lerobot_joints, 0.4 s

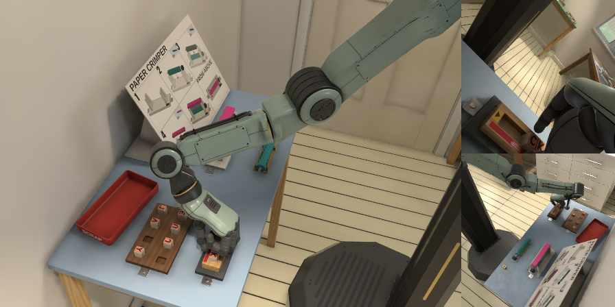R joints -47 43 36 30 -104 -149, 383 462 51, -5 21 -98, -98 -22 0, 17, tips 19 31 148, 20 82 150, 8 52 88, -13 49 79. Torso joints 744. Camera 50 1020 992, 34 -63 -69, -87 -50 3
{"j1.pos": -46.9, "j2.pos": 42.6, "j3.pos": 35.5, "j4.pos": 29.8, "j5.pos": -103.5, "j6.pos": -149.3, "grip.pos": 15, "thumb_x.pos": 19.5, "thumb_y.pos": 30.6, "thumb_z.pos": 148.4, "index_x.pos": 20.2, "index_y.pos": 81.7, "index_z.pos": 150.2, "middle_x.pos": 7.9, "middle_y.pos": 52.3, "middle_z.pos": 88.4, "ring_x.pos": -13.4, "ring_y.pos": 48.5, "ring_z.pos": 79.5, "t1.pos": 743.9}

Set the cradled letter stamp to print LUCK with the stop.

{"j1.pos": -43.3, "j2.pos": 34.0, "j3.pos": 55.2, "j4.pos": 36.6, "j5.pos": -102.1, "j6.pos": -124.3, "grip.pos": 15, "thumb_x.pos": 19.5, "thumb_y.pos": 30.4, "thumb_z.pos": 148.5, "index_x.pos": 20.1, "index_y.pos": 81.2, "index_z.pos": 149.9, "middle_x.pos": 7.4, "middle_y.pos": 52.6, "middle_z.pos": 88.8, "ring_x.pos": -13.4, "ring_y.pos": 48.6, "ring_z.pos": 79.3, "t1.pos": 743.9}
